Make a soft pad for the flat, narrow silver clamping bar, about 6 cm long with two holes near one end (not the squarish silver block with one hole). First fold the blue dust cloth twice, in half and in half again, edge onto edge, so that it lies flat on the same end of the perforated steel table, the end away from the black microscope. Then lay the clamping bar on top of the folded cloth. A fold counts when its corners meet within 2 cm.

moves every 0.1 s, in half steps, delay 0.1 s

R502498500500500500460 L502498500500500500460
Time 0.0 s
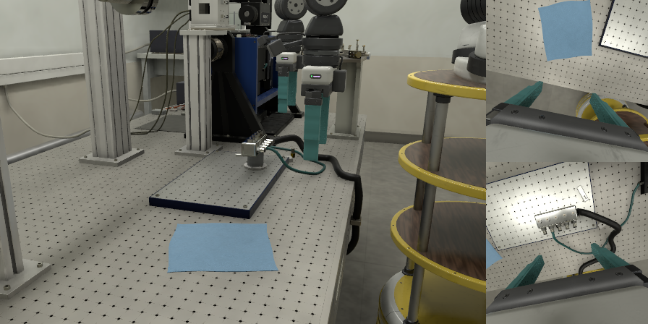C517 R535554554500600500532500595110e600427566 L534554443500600500532500595110e600426443

R504510470498484504460 L486520503500498500460
R505530420493458512460 L461556508500496500460
R505542386491440515500 L445582509500496500500
R508544378491436517500 L441586508500494502464
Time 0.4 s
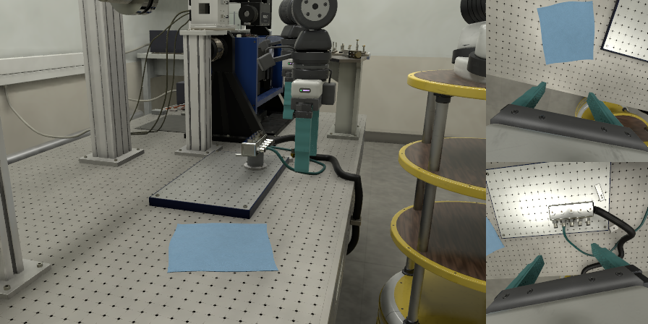C517 R535558542495600497512504599108e599428564 L529562444501600500531499595085e595432443

R510544378489438517460 L441584508498494502500
R510542380489438515460 L441584508498494502500
R508544380491436515472 L443586508500494502500
R508544378489436517500 L443584508500494502500e457608517
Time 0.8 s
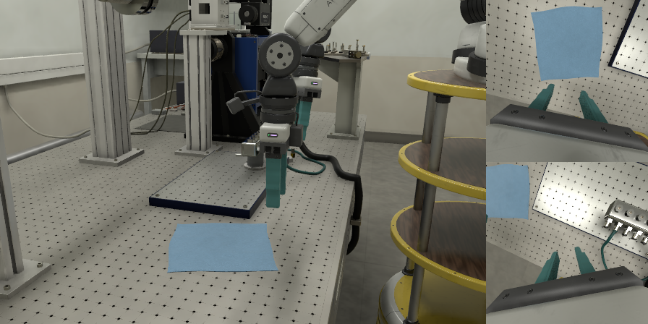C517 R537568516488598485464509593031e597435558 L516581446501600500526500597060e582451445

R508530410491454513500 L458560505
R504510462 L482526503
R504498494498496502500
hold
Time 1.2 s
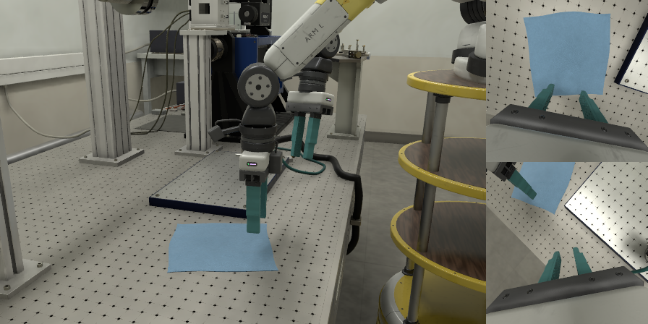C517 R538574500486596478440509579030e594443553 L508592446500600500524500597060e575467448

hold
hold
hold
R504498502 L502494502
hold
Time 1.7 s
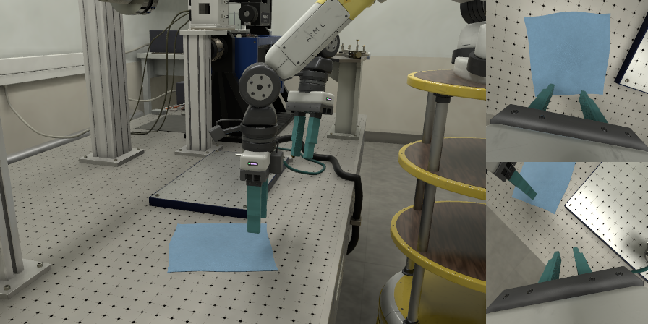C517 R538574501486596477440510579030e593443554 L508592446500600500524500597060e576466448

hold
L502502500
L502520500
L502538500
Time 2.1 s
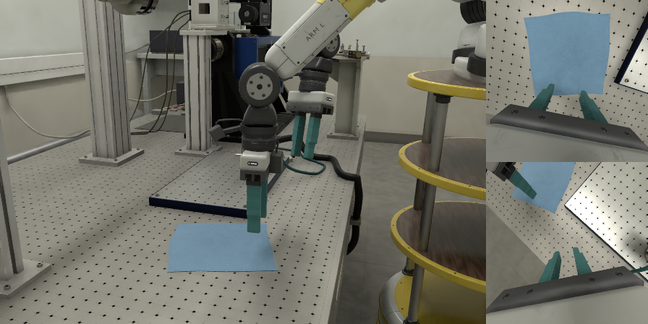C517 R538574501486596477440510579030e593442554 L508593446500600500524500597060e576466448

L504544502
L502538500
L502530500
L506522500
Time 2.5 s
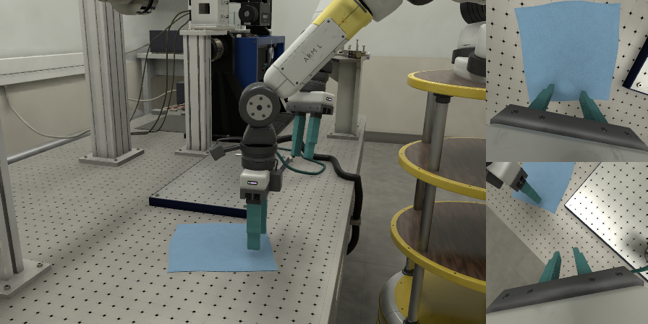C517 R538574501486596477440510579030e593442554 L508602446500600500524500597060e574473448

L524510498500506500500
L547502493500512500500
L565500486500518502500
L573500485500520500500e528470466
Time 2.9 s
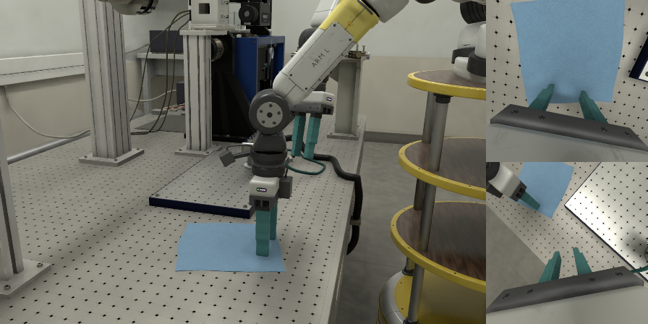C517 R538574501486596477440510579030e594442554 L515604445500600500530500595060e575473447

L575500485500520500500e528474468
L567496486500518500500e524474475
L545476491500512500500e519470485
L516456495500508500492e515466491
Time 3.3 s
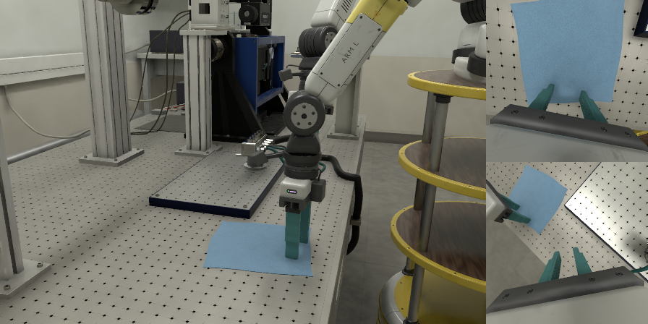C517 R538574501486596477440510579030e593442554 L529603442500600500543500590060e581465440

L505456488498524500495e517476487
L507466480500548498489
L512476473500562498500
R502500492500496502500 L512482471500568500491
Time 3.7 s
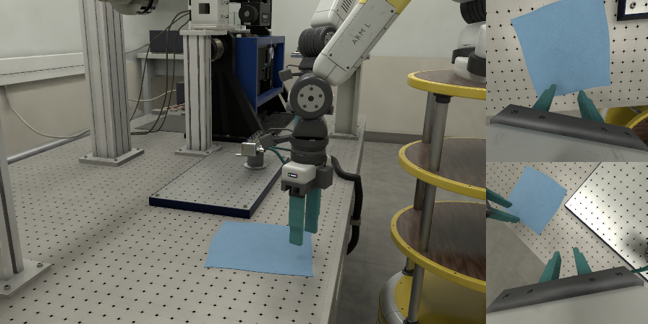C517 R538574501486596477440510579030e593443554 L531595438500600500564500577052e586459437

R505516450496474508500 L512484471500572500500
R508534402493450514500 L512484469500572500482
R512544380491438515500 L512484469500572500500
R512542376489436517500 L510484469500572500493
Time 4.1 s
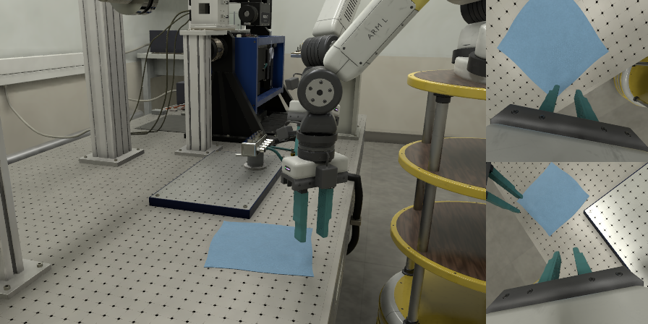C517 R539579486486595471421508561030e592449552 L533592432500600500594500533037e592459430

R512542378489436517500 L510484469500572500500e532516470
R513540387491440515500 L510484473500566502500
R508524430493464510500 L507490482500542502500
R503506478496488506500
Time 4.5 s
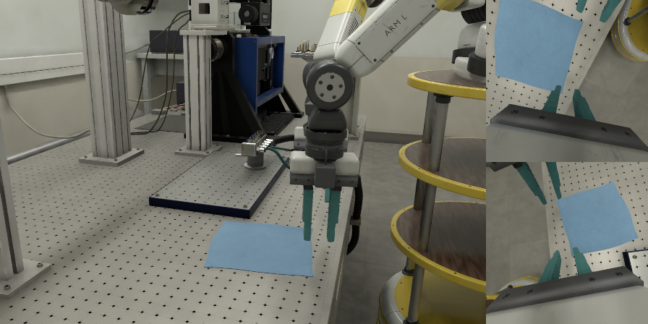C517 R541588462492591460402501521030e588470546 L534589425500600500599500484030e599461424

hold
hold
hold
hold
R494524504500498500500 L495524492500498500500
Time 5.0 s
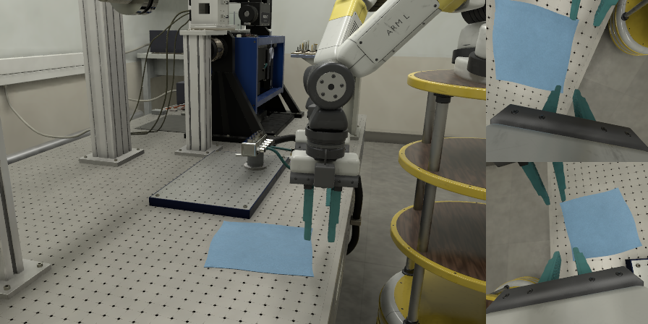C517 R541588461492591458402500519030e588472545 L535589425500600500598500481030e600461423

R488548505 L485548481
R486556505500498500500 L485556483500498500500
R490546503500498500500 L489546487
R496538504 L494536494
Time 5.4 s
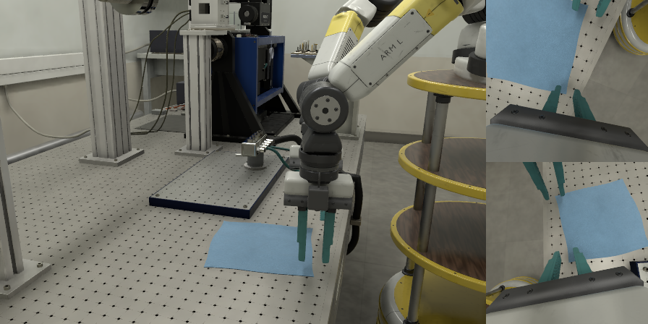C517 R538598461493591459401500517030e588482545 L532599422500600500598500482030e597470424

R500528502 L498528498
R500514502 L500516500
L502504500500498500500
hold
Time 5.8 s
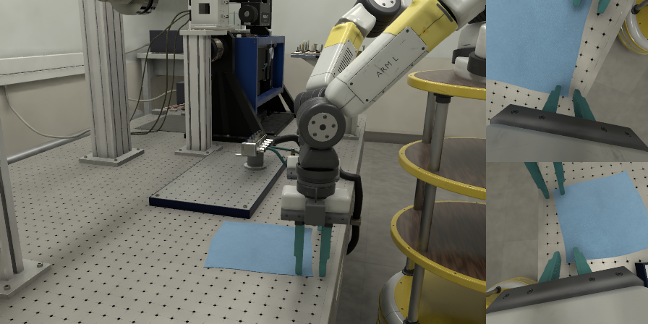C517 R538603462493591458401500517030e589488544 L531604421500600500598500483030e596476424

R504504502
R504504502500500500470 L504502500500500500470
hold
hold
hold
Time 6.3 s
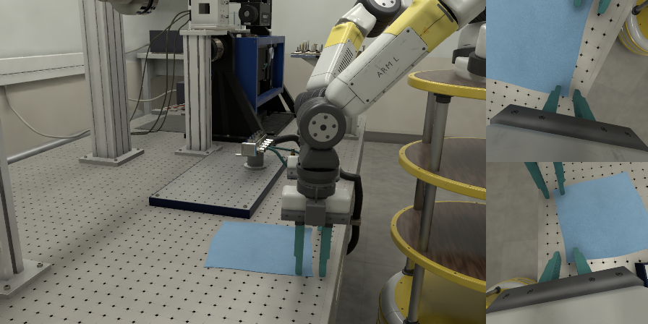C517 R538603462492591458401499517030e588488544 L531604421500600500599500483030e596476424

hold
hold
hold
hold
R524490502 L524488502
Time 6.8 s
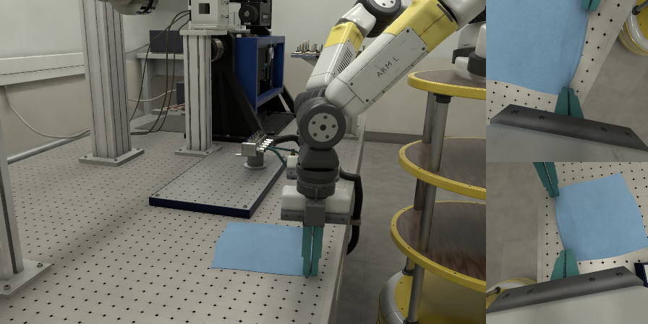C517 R537603462492591458401499517002e588488544 L531604421500600500599500483003e596476424

R546478501 L546476501
R572472501 L570472500e537452478
R590474504 L588474504e546448477
R594476504 L592476504e545448479
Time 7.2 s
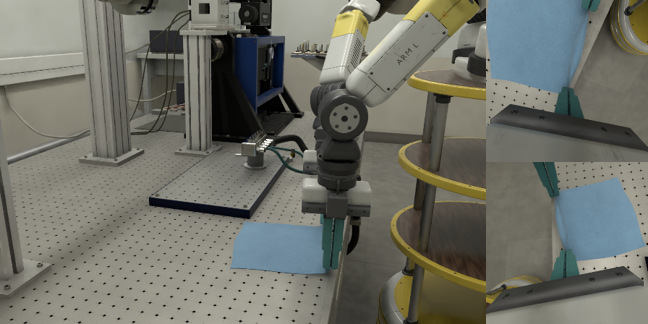C517 R549599462492591458401499517002e588478544 L542600421500600500599500483003e601468422

R580474507 L580474505e539454486
R532464508 L532464508e518466497
R483454509 L483454509e498478508
R451448511 L451448511e485488513
